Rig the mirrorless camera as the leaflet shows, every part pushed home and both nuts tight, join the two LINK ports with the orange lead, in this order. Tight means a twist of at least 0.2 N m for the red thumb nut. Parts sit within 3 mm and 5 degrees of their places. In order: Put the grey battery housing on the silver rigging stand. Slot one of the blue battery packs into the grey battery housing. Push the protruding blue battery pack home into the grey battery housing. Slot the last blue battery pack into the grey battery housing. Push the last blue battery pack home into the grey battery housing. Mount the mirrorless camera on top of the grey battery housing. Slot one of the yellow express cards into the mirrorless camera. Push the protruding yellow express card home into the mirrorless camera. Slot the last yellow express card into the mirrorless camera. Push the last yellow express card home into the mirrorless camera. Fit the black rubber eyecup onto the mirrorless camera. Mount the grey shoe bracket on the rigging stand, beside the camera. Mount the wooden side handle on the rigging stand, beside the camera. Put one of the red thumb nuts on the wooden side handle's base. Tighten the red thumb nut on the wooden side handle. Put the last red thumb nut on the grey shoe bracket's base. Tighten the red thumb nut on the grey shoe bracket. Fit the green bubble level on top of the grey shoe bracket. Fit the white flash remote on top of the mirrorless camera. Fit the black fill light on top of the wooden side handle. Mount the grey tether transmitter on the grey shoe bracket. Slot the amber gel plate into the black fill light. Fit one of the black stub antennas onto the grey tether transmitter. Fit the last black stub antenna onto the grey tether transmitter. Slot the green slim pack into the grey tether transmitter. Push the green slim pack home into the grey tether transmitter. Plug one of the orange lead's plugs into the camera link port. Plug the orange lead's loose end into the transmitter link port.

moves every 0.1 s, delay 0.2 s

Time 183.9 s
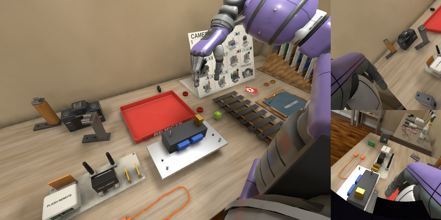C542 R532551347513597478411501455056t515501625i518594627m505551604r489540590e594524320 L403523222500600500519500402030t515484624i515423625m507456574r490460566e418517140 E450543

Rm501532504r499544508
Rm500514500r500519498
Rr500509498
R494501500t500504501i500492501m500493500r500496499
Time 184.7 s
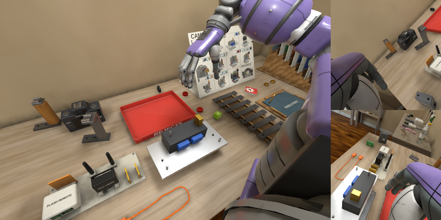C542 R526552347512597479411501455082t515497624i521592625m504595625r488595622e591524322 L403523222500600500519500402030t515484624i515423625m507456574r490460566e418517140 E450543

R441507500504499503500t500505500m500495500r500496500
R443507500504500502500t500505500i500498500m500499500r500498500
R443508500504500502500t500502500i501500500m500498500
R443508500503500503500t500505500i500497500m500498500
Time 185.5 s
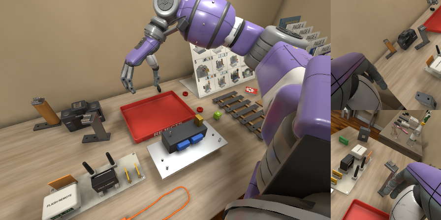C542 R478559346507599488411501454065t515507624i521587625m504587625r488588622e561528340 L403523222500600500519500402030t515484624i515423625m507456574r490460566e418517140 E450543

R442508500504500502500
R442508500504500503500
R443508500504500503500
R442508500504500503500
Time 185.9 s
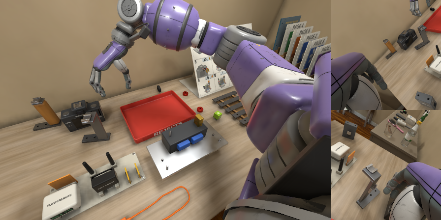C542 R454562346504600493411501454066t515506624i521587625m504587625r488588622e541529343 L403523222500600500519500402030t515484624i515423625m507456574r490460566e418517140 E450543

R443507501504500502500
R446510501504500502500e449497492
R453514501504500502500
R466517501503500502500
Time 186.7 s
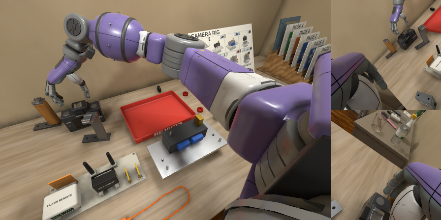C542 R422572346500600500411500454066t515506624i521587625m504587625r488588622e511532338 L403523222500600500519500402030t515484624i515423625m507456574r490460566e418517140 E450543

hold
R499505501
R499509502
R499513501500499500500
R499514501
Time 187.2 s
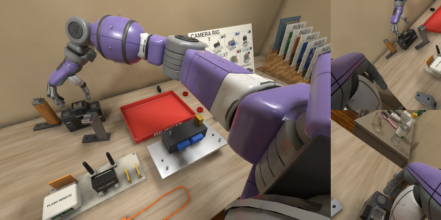C542 R422574346500600500411500454066t515506624i521587625m504587625r488588622e511533338 L403523222500600500519500402030t515484624i515423625m507456574r490460566e418517140 E450543

R500514500
R500512500
R500508500
R500506500
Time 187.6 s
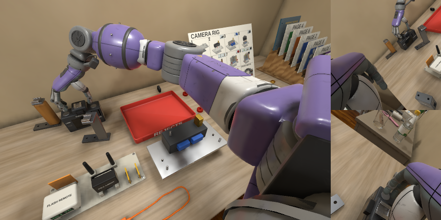C542 R421579346500600500412500453066t515506624i521587625m504587625r488588622e511536338 L403523222500600500519500402030t515484624i515423625m507456574r490460566e418517140 E450543

R500504500
hold
hold
hold
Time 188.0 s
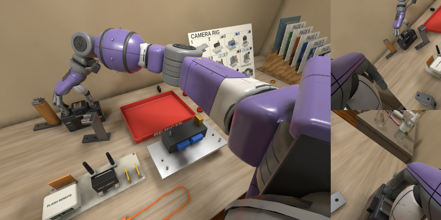C542 R421581346500600500412500453066t515506624i521587625m504587625r488588622e511537338 L403523222500600500519500402030t515484624i515423625m507456574r490460566e418517140 E450543

Rt500505500i500495500m500495500r500495500
hold
Rt500505500m500495500r500495500
Rt500505500i500495500m500495500r500495500
Rt500504500i500495500m500495500r500495500
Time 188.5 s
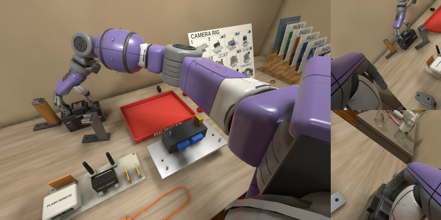C542 R421581346500600500412500453057t515511624i521583625m504583625r488583622e511537338 L403523222500600500519500402030t515484624i515423625m507456574r490460566e418517140 E450543

Rt500504500i500495500m500495500r500495500
Rt500504500i500495500m500495500r500495500
Rt500504500i500495500m500495500r500495500
Rt500504500i500498500m499500500r500495500
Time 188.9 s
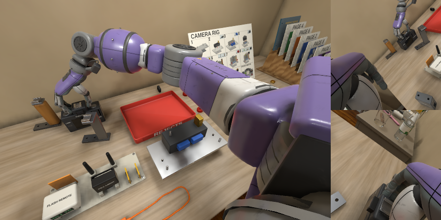C542 R421581346500600500412500453047t515515624i521577626m504577625r488577622e511537338 L403523222500600500519500402030t515484624i515423625m507456574r490460566e418517140 E450543

Rt501509499i500495499m500498499r500499500
Rt502529493i499485497m500492498r500496499
Rt504545484i499475493m501486496r500494499
Rt505548480i499472491m500485495r500492498
Rt505549479i499470490m500483495
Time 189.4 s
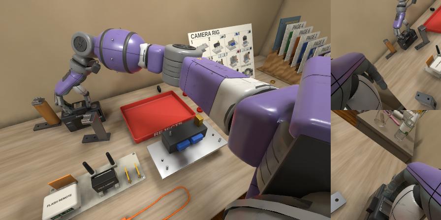C542 R421581346500600500412500453043t515518624i521575625m504575625r488575622e511537338 L403523222500600500519500402030t515484624i515423625m507456574r490460566e418517140 E450543

Rt504548479
Rm501483495
hold
R500496501
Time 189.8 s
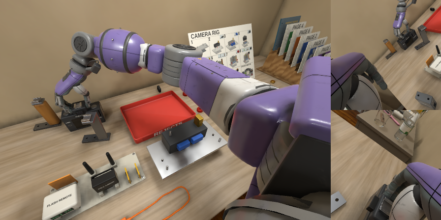C542 R421581346500600500412500453041t516519624i519575625m503575625r487574621e511537338 L403523222500600500519500402030t515484624i515423625m507456574r490460566e418517140 E450543

R499489501
R505480500
R517472499t502548479
R534472500e534487512
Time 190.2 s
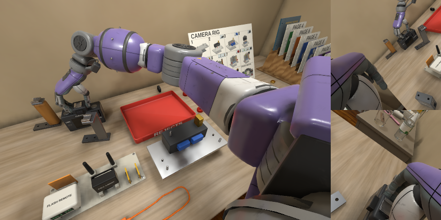C542 R421580346501600500412500453041t517519624i519575625m503575625r487574621e511535338 L403523222500600500519500402030t515484624i515423625m507456574r490460566e418517139 E450543

R546474500500499500500e547489511
R554478500e553492509
R554480499500499500500t501548479e552493505
R554483499500499500500e552494501
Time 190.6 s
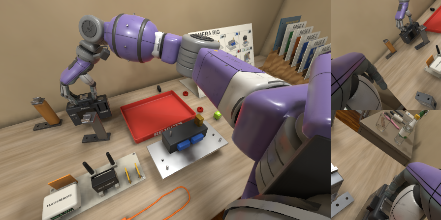C542 R436569347500600500412500452041t517519624i519575625m503574625r487574621e529531343 L403523222500600500519500402030t515484624i515423625m507456574r490460566e418517140 E450543

R555482499e553495497
R555482499500499500500e550494494
R556481498t500548479e549493491
R554481494500499500500e547494488
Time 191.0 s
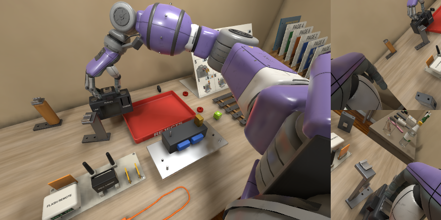C542 R459563347500600500412500452041t516519624i519575625m503575625r487574621e550529342 L403523222500600500519500402030t515484624i515423625m507456574r490460566e418517139 E450543

R553480489500498500500e547492485
R550479482
R549478476
R545478470500499500500
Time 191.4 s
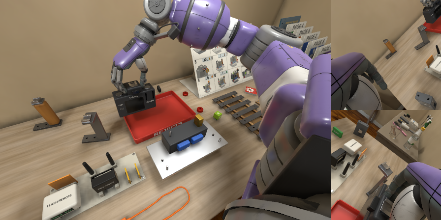C542 R481556344500600500413500450041t515519624i519575625m503575626r487574621e570526336 L403523222500600500519500402030t515484624i515423625m507456574r490460566e418517139 E450543

R542478467
R540478465
R540478465500499500500
R539481466
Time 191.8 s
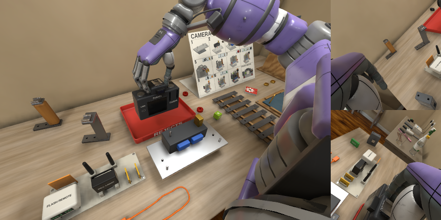C542 R499548332499600501414500449041t515519624i519575625m503575626r487574621e587524326 L403523222500600500519500402030t515484624i515423625m507456574r490460566e418517140 E450543

R537485467e528503470
R528494475499499500500
R514504487t500548479i502470490r501493499
R503507497
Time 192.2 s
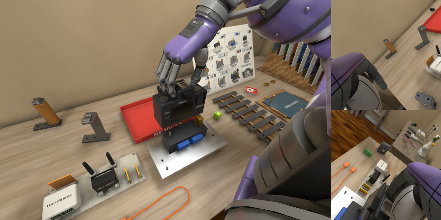C542 R515542318499600501414500449041t515519624i519575625m503575626r487574621e599524314 L403523222500600500519500402030t515484624i515423625m507456574r490460566e418517140 E450543

hold
Rt503548479i498472491
R500498500501500500500
hold
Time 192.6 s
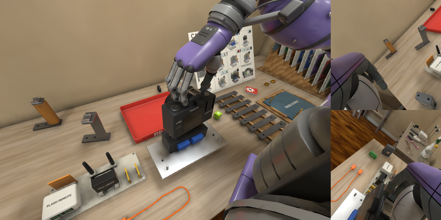C542 R517544316499600500415499448041t511518624i523573625m504575626r488576622e601524312 L403523222500600500519500402030t515484624i515423625m507456574r490460566e418517140 E450543

Rt506549480
R500498499501501501500
R500498499503503501500
R500498498504505502500
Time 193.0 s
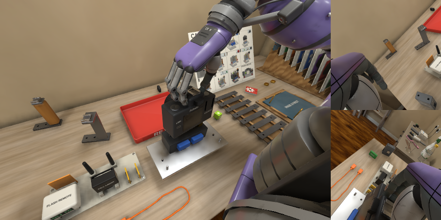C542 R517545316500600500415500448041t511518624i521574625m504575626r488576622e601524311 L403523222500600500519500402030t515484624i515423625m507456574r490460566e418517140 E450543

R501499498504506502500t507549479
R501499498504506502500
R501499498504506502500
R500499498503504502500
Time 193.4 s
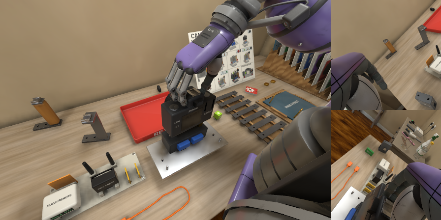C542 R517545316498600505411500454041t512518624i521574625m504575626r488576622e603525308 L403523222500600500519500402030t515484624i515423625m507456574r490460566e418517140 E450543

R500500499502502501500
R500501499
R500502499
R500502500
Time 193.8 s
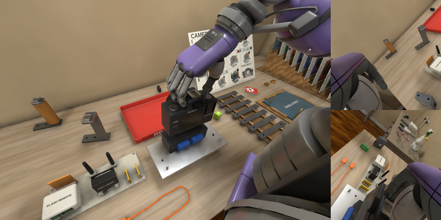C542 R517546316496600509409500459041t513518624i521574625m504575626r488575622e605525305 L403523222500600500519500402030t515484624i515423625m507456574r490460566e418517140 E450543

R501502500t507549479r500492498
hold
R500499499
hold
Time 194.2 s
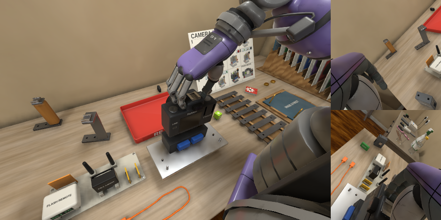C542 R517547316496600509409500459042t513518624i521574625m504575626r488575622e605525305 L403523222500600500519500402030t515484624i515423625m507456574r490460566e418517140 E450543

hold
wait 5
R500498499500500500500
R500499499499498500500
R500500499499497499500
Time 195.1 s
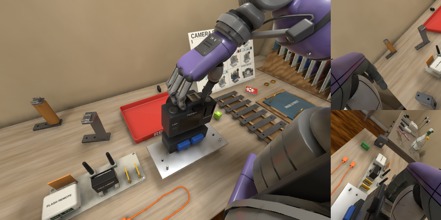C542 R517548316496600509409500458042t513518624i521574625m504575626r488575622e605525305 L403523222500600500519500402030t515484624i515423625m507456574r490460566e418517140 E450543

R500500500499496499500t507550479
R500501500499497499500
R500502500
R500504499
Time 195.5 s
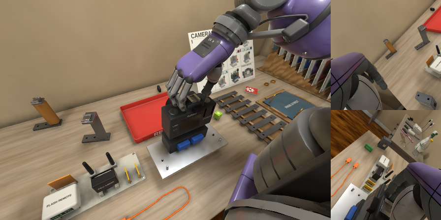C542 R517549316497600507411501454041t515518624i521574625m504574626r488574621e604525306 L403523222500600500519500402030t515484624i515423625m507456574r490460566e418517140 E450543

R500504499
R500498500
R499497500
hold
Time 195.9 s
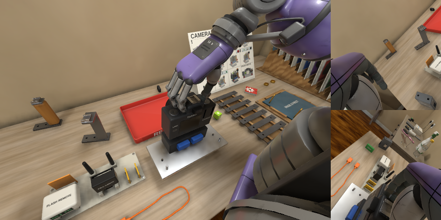C542 R517549316497600507411501453041t515517624i521574625m504574625r488574621e604525306 L403523222500600500519500402030t515484624i515423625m507456574r490460566e418517140 E450543

hold
hold
hold
R500496499
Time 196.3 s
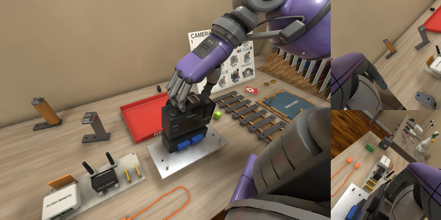C542 R517549316497600507411501454041t515517624i521574625m504574625r487574621e604524306 L403523222500600500519500402030t515484624i515423625m507456574r490460566e418517140 E450543

R500494498
R500494499
hold
R500497499
hold
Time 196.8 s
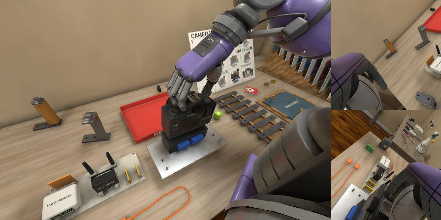C542 R517548316497600507411501453041t515517624i521574625m504574625r487574621e604524307 L403523222500600500519500402030t515484624i515423625m507456574r490460566e418517140 E450543

hold
R500498500500499499500
R500499500499498499500
R499499500499498499500
R500499499499498499500
R500501499
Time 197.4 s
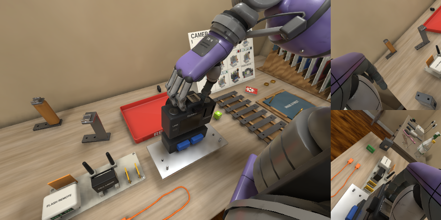C542 R517548316498600506412501452041t515517624i521574625m504574625r487574621e603524308 L403523222500600500519500402030t515484624i515423625m507456574r490460566e418517140 E450543

R500503499
R500504500
R500504500t504550478m501484494r500494499
R500504499
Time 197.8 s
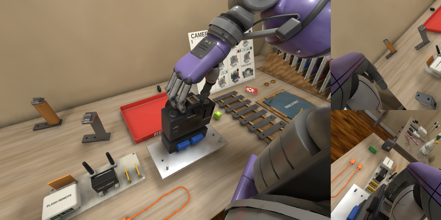C542 R517550316499600505413502450041t515517624i521574625m504574625r487574621e603524308 L403523222500600500519500402030t515484624i515423625m507456574r490460566e418517140 E450543

R500503499
R501503499
R500504499
R500504499
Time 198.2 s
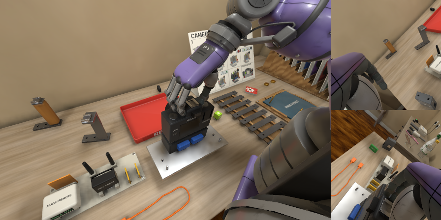C542 R517552316499600505413502451041t515517624i521574625m504574625r487574621e604524307 L403523222500600500519500402030t515484624i515423625m507456574r490460566e418517140 E450543

R500504500
R500502500
R500501499
hold
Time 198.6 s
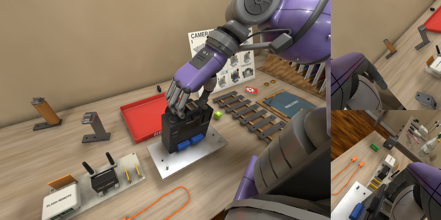C542 R517554316499600505413502451041t515517624i521574625m504574625r487574621e604524306 L403523222500600500519500402030t515484624i515423625m507456574r490460566e418517140 E450543

hold
Rt501528493i500486497m500492498r500497500
R500500499t499500500i500499500m500499500r500499500
Rt500499500i500501500m500501500r500501500
Rt500499500i500502500m500502500r500502500
Rt500500499i500502500m500503500r500503500
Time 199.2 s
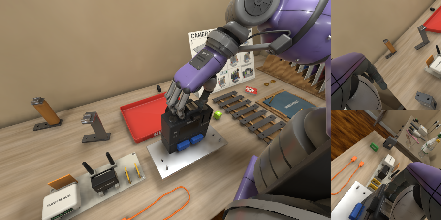C542 R517554316499600505413501451044t515515625i521574625m504574625r487574621e604524306 L403523222500600500519500402030t515484624i515423625m507456574r490460566e418517140 E450543

Rt500499500i500503500m500503500r500503500
Rt501493499i500508500m500508500r500508500
Rt501492500i500509500m500508500r500509500
Rt500496500i500505500m500505500r500506500
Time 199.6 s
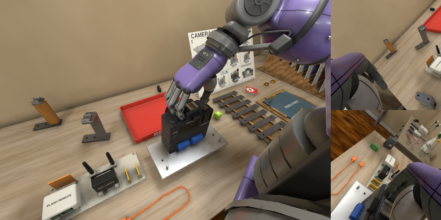C542 R517555315499600505413502451050t515513624i521577625m504578625r487577621e604524306 L403523222500600500519500402030t515484624i515423625m507456574r490460566e418517140 E450543

Rt500501500i500501500m500501500r500501500
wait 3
R500500501
hold
hold
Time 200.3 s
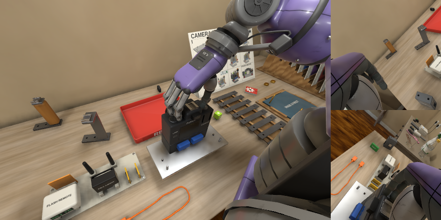C542 R517555316499600505413502451059t515509624i521584625m504584625r487584621e604524306 L403523222500600500519500402030t515484624i515423625m507456574r490460566e418517140 E450543

hold
R500494500
R499486500
R497478501500501500500
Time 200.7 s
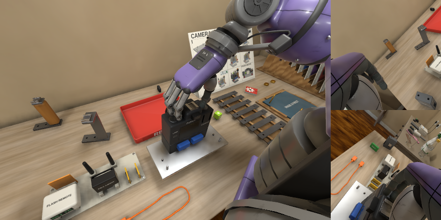C542 R517554316499600505413502451059t515509624i521584625m504584625r487584621e604524307 L403523222500600500519500402030t515484624i515423625m507456574r490460566e418517140 E450543

R493473503500504500500
R482471510499510500500
R471471515498515500500
R465472518498518500500
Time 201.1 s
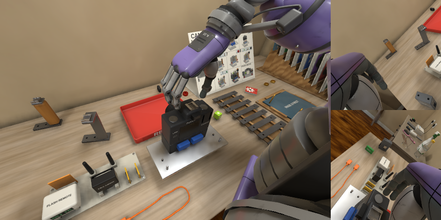C542 R513543318499600505410502456059t515509624i521584625m504584625r487584621e599523313 L403523222500600500519500402030t515484624i515423625m507456574r490460566e418517140 E450543

R464473519498519500500
R464473518498519501500
R465474518498519501500
R472479514499515500500
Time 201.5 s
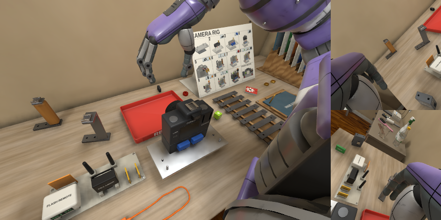C542 R498532325500600502402501481059t515509624i521584625m504584625r487584621e584522328 L403523222500600500519500402030t515484624i515423625m507456574r490460566e418517140 E450543

R481485510499511500500e474496513
R490492505
hold
hold
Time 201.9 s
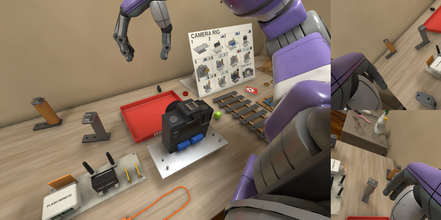C542 R490525329501600500400501498059t515509624i521584625m504584625r487584621e572521335 L403523222500600500519500402030t515484624i515423625m507456574r490460566e418517140 E450543

hold
B498498498
B493494491
B484488481
B475481471
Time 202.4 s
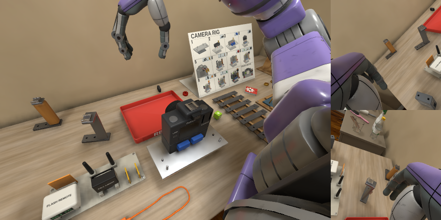C542 R490525329501600500400501498059t515509624i521584625m504584625r487584621e574521335 L403523222501600500519500402030t515484624i515423625m507456574r490460566e419517140 E450543

B468475463
B462471456
B457469451
B455467449
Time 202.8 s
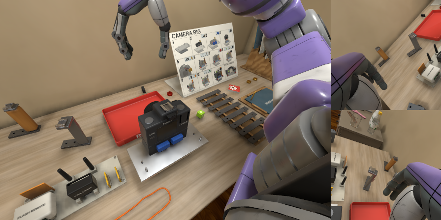C542 R490525329501600500400501498059t515509624i521584625m504584625r487584621e577521334 L403523222501600500519500402030t515484624i515423625m507456574r490460566e420517142 E450543

B454467448
B455467448
B459470452
B463472457
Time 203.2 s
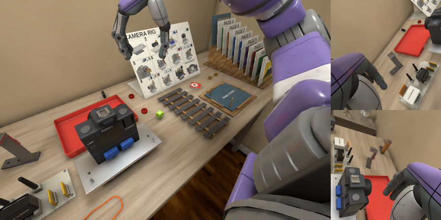C542 R490525329500600500400500498059t515509624i521584625m504584625r487584621e577522334 L403523222500600500519500402030t515484624i515423625m507456574r490460566e419517141 E450543

B469476464
B476481472
B485488482
B493495492
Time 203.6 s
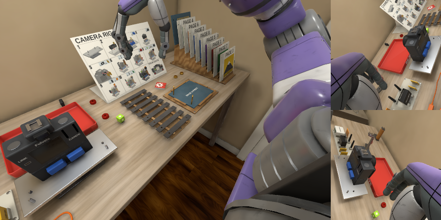C542 R489525329500600500400500498059t515509624i521584625m504584625r487584621e574522335 L403522222500600500519500402030t515484624i515423625m507456574r490460566e418517141 E450543

hold
hold
hold
hold
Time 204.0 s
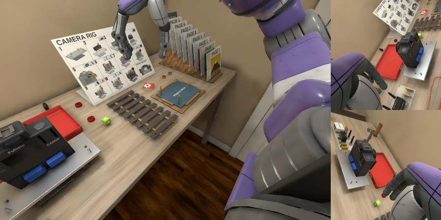C542 R490525329500600500400500498059t515509624i521584625m504584625r487584621e572522335 L403523222500600500519500402030t515484624i515423625m507456574r490460566e418517140 E450543

hold
hold
hold
Lt500501501i500498501m499500501
